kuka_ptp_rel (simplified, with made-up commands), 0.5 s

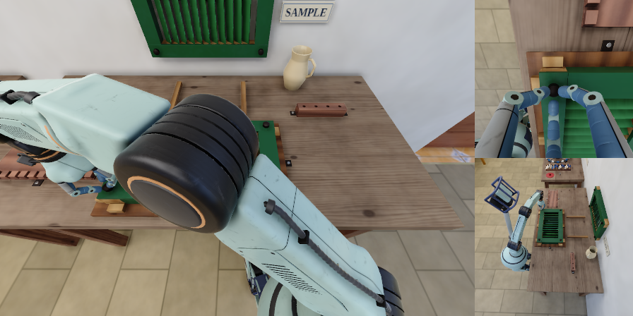R joints -59 37 60 -9 77 102, 321 515 84, 0 0 -100, 75 -66 0, 17, tips 0 -16 146, 14 8 146, -15 8 147. Torso joints 194. Base. Head -11 56. Camera 46 196 517, 55 -11 -83, -19 -98 0

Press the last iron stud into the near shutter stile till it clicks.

GRIP(0.3)
SET_thumb({thumb_x 0.0, thumb_y 7.7, thumb_z 0.1})
SET_index({index_x -5.2, index_y -3.9, index_z 0.1})
SET_middle({middle_x 5.5, middle_y -3.7, middle_z 0.6})
